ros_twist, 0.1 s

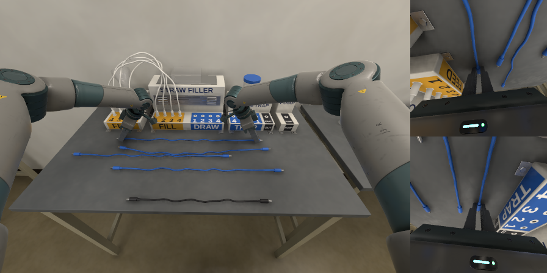R 710 -235 16, 0 -50 -87, 100 0 0, 12. L 709 416 17, -1 58 -82, -100 -1 0, 12. Base. Camera 138 2 569, 73 1 -69, 2 -100 0

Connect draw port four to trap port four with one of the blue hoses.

right_twist: {linear: {x: 0.000, y: 0.000, z: 0.000}, angular: {x: 0.00, y: 0.00, z: 0.00}}
right_gripper: {position: 0.000}
left_twist: {linear: {x: 0.000, y: 0.000, z: 0.000}, angular: {x: 0.00, y: 0.00, z: 0.00}}
left_gripper: {position: 0.000}
cmd_vel: {linear: {x: 0.000, y: 0.000}, angular: {z: 0.00}}
